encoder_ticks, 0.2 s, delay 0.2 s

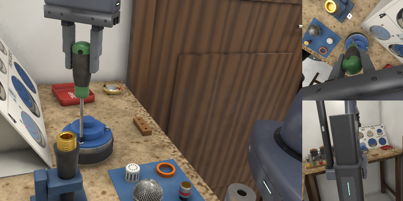R joints -1 31 82 0 67 -80, 519 7 220, 0 0 -100, 99 -16 0, 33. Torso joints 518. Camera 401 495 392, -1 -91 -42, -99 -3 11
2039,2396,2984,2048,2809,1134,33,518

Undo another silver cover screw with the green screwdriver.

2042,2394,2988,2045,2810,545,23,518
